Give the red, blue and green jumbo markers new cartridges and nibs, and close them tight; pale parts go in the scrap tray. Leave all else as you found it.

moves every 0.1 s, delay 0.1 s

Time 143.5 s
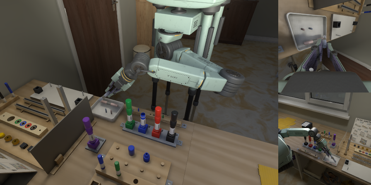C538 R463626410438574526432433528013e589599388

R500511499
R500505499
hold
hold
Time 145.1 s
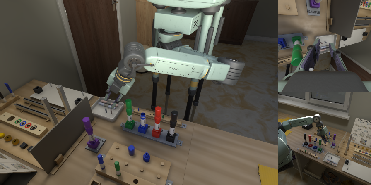C538 R470611373463591516415459535029e578578383

R497496447494500488500e467476491
R497499448494500488500e464482491
R496502448494500489500e462486492
R495504448494499489500
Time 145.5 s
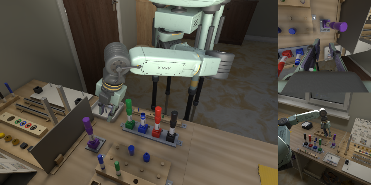C538 R468610351479597510410477538029e562570379

R496506449494499489500
R496511449494500489500
R496516453495500489500
R497519466495500491500
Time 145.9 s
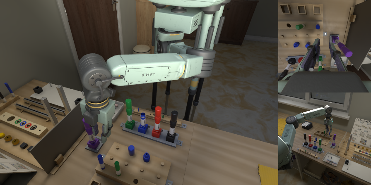C538 R467613332493600504408492538029e544568377

R498518481496500494500
R500511491
R500505496
hold
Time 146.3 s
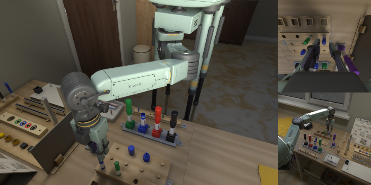C538 R466618324500600501408500538029e539570376

hold
R500505500
R500509500
R500510500
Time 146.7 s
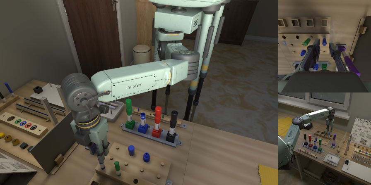C538 R466620324500600500408500538029e539571376

R500508500499499500471
R500506500
hold
R500501500
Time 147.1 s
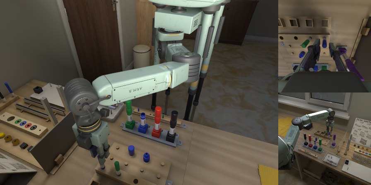C538 R466623324500600500407500538017e540572376

hold
hold
hold
hold
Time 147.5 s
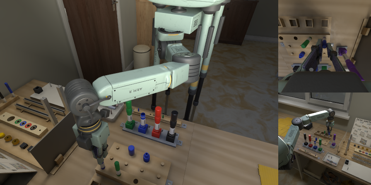C538 R466623324500600500407500538013e540572376

R500489500
R500476501
R503462503
R509457508
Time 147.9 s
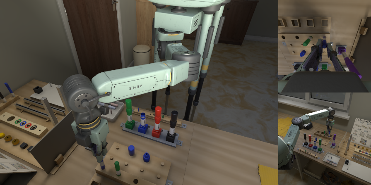C538 R467614325500600499407500538012e539568377

R519459518
R527466528
R532473535501501499500
R533479540
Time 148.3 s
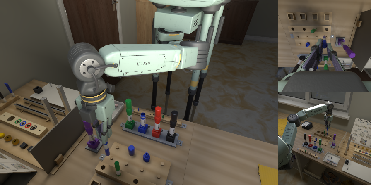C538 R477598336500600499408501538012e553559381

R533485542
R534487544
R533489544e542490520
R532492545e540492521
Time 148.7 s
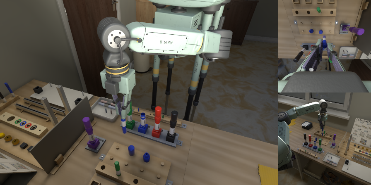C538 R491592354500600499408501538012e571554388

R531495545e538496521
R528499541e533498520
R518505528
R509509514
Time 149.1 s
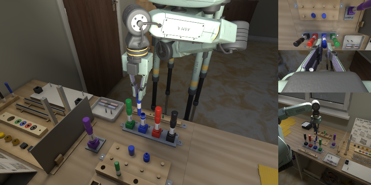C538 R502591369500600499408501538012e585553396

R503507505
hold
hold
R500501500
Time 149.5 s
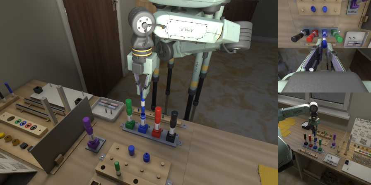C538 R503593371501600500408501538012e586554397

hold
hold
hold
R500506500
R501513500500500501500
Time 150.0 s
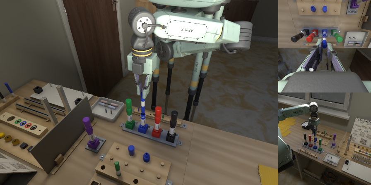C538 R503595371501600500408501538012e587555396

R501519500
R500523500
R500536500
R500548500
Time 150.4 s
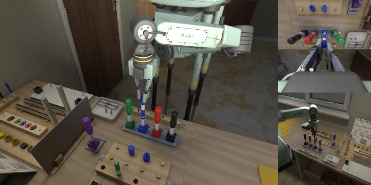C538 R503604371500600499408500538012e589559395

R500548500
R500541500e503515496
R500531500
R500522500
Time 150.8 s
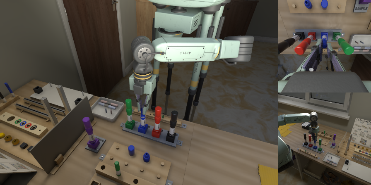C538 R503618371500600500408500538012e590565394

R500514500
R500510500501500499500
hold
hold
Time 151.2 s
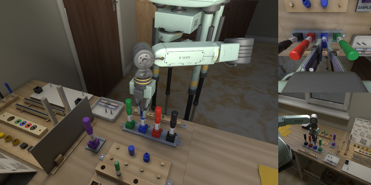C538 R503620371500600500408500538012e590566393

R501505500500500500514
R501500500
R500499500
R500497500
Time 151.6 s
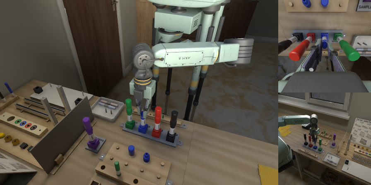C538 R503620371500600500408500538021e590566394

hold
hold
hold
hold
R500493500
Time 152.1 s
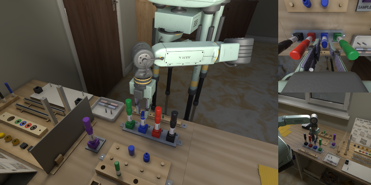C538 R503619372500600500408500538027e590566394

R500486498500500500509
R499488490
R497496479
R497505465
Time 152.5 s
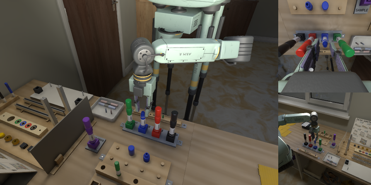C538 R502615367500600500408500538036e588564393

R497511456
R499517452
R502522453
R507527457
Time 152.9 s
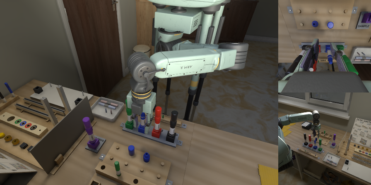C538 R502622348500600501408500538036e582570387

R509530464
R509530476
R507526488
R504514497
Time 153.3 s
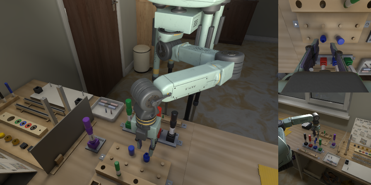C538 R505634337500600500408500538036e582577385

hold
R500500500
hold
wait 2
R500511500
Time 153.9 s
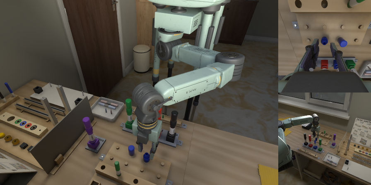C538 R506635337500600500408500538036e582577385

R500521500501499500500
R500526500
R500522500500500500464
R500514500
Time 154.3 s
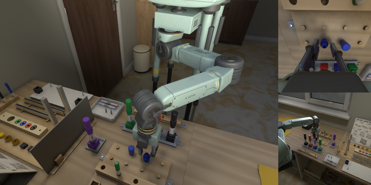C538 R506643337500600501407500538036e582582384

R500506500
hold
hold
hold
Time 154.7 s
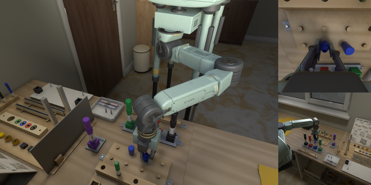C538 R506646337500600500408500538024e582582384

hold
R500489500
R500477500
R499465500
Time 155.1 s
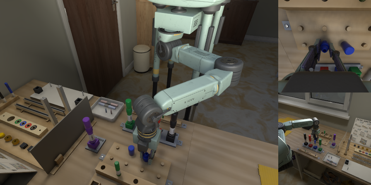C538 R506641337500600500408500538023e582580385

R498460501500497500500
R497465502500481500500
R497475504500463500500
R496480504500451500500
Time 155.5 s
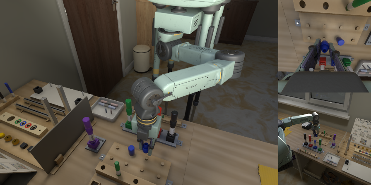C538 R505628337500600500402500519023e581572386

R497481505501446500500e496477505
R497482507501444500500
R496482509500443500500
R496483511500443500500e500490504
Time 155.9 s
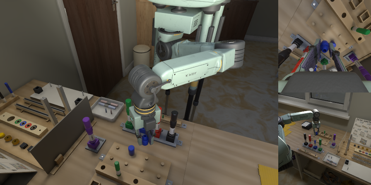C538 R503620340500600500418500443023e580562388

R497485512500444500500e501493504
R498486513501443500500e503497503
R498487515500443500500e502493504
R498489516500444500500e504498503
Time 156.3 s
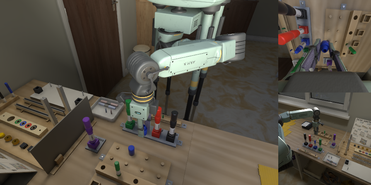C538 R502613345500600500488500401023e581560390

R499490517501444500500e504495505
R499492518501443500500e505498504
R500493519500443500500e505494506
R500495519500443500500e506498504
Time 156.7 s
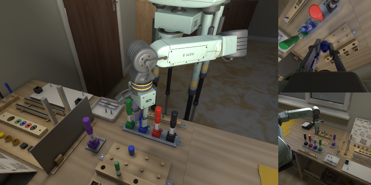C538 R502609354500600500573500432023e583558392

R500496519501444500500e506498504
R501497520501443500500e506500504
R501499520501443500500e506501504
R501501520500443500500e507499505
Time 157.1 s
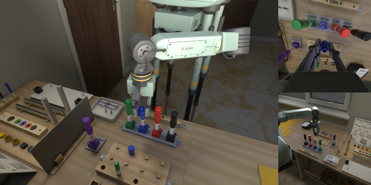C538 R502607362500600500600500508023e586557394

R502503519501443500500e507498505
R502506517501444500500e506500504
R502510515501445500500e506507501
R501515511500450500500e505505501
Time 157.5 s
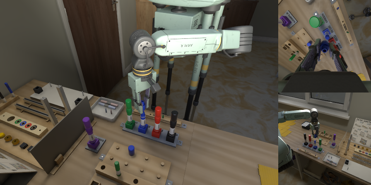C538 R503610370500600500561500580023e589558396

R500515505500461500500e502497503
R500510501500477500500
hold
hold
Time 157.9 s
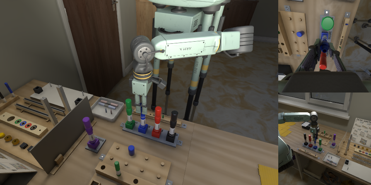C538 R503615371500600500527500596023e590557397

hold
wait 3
R502501500
R503503500
R502507500
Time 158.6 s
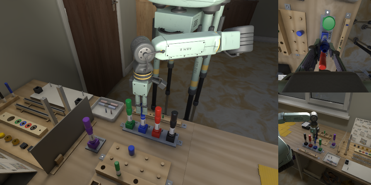C538 R504615371500600500528500596023e590557397

R500511500
R500512501
R500512501500504500500
R499507499500524500500
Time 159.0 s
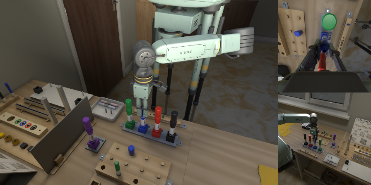C538 R504619371500600499529501596023e591559397

R499506498501547500500
R499506498501558500500
R500503499500560500500e499526490
R499502500499559500500
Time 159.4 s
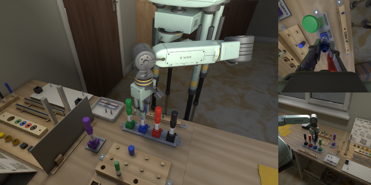C538 R503620371500600501581500558023e591568393

R499502501500561500500
R498502501500560500500e499513495
R497502501500560500500e498504497
R497502500500561500500
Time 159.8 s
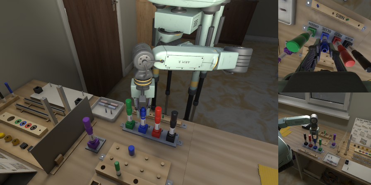C538 R503620371500600500597500475023e590573391

R498502500500561500500e498500499
R499502500501560501500e502501501
R501502501501560501500e502499502
R501502502500560501500e503500502
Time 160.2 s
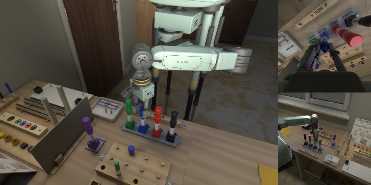C538 R502620371501600500541500409023e589573390

R500502503500560500500
R499502503500561500500e500501500
R499502502501561500500
R500502501501560500500e501499501
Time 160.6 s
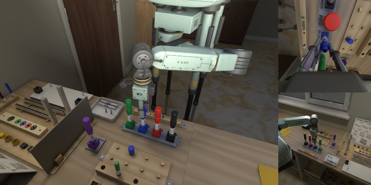C538 R503620372500600499446499416023e590574390

R501502501501561500500e501499501
R502502501501561500500e502498502
R502502500501559500500e503499502
R501502500501560500500
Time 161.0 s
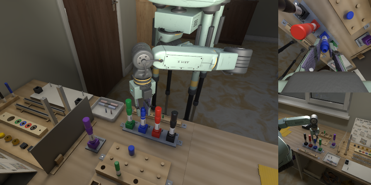C538 R503620372500600500401500489023e590573391

R501502500500560500500e500501500
R501502500500560500500e501499501
R501502499500557500510
R501502499500537500508
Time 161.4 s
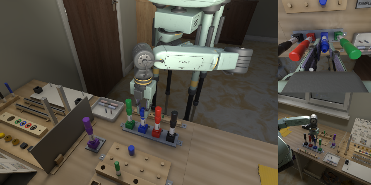C538 R503620372500600500421500561024e591575391

R500501499500513500500
R499499500500481500500
R498499499500455500500
R499500499500442499500
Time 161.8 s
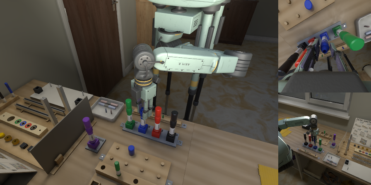C538 R503621372500600500415500553032e590574391

R499500500500440500500
R500500500500440500500
R500500500500441500500e500476509
R500500499500441500500
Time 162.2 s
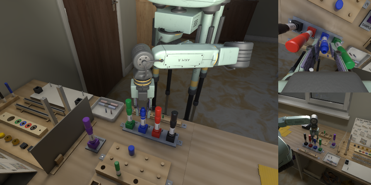C538 R503621372500600500402500479032e590565394

R500499500500440500500e501493503
R500499500500441500500e502499501
R500500500500440500500e501504499
R500500500500440500500e501499501
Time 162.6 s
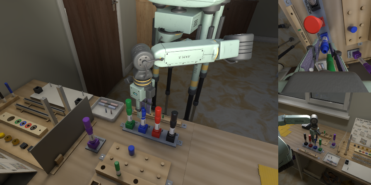C538 R503621372500600500464500407032e590562395

R500500500500440500500e501503499
R500500500500440500500e500498501
R500501500500441500500e500501500
R500500500500441500500e500498501
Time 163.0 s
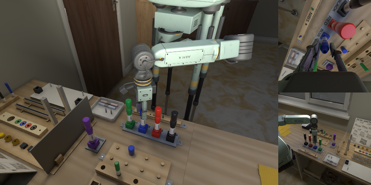C538 R503621371500600500540500408032e590562395

R500500500500440500500e500502499
R500500500500441499500e500499500
R500500500500439500500e500503499
R500500500500441500500e500498501
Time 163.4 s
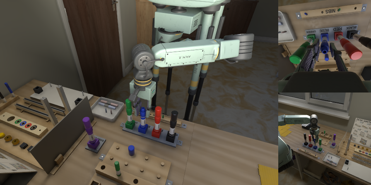C538 R503621371500600500596500473032e590563395

R500500500500440500500e500501500
R500500500500441500500e500498501
R500500500500440500500e500502499
R500500500500441499500
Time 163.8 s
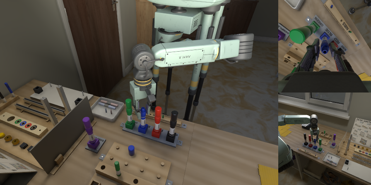C538 R503621371500600500582500557032e590562395

R500500500500444500468e498487505
R500500500500463500500
R500500500500482500500
R500500500
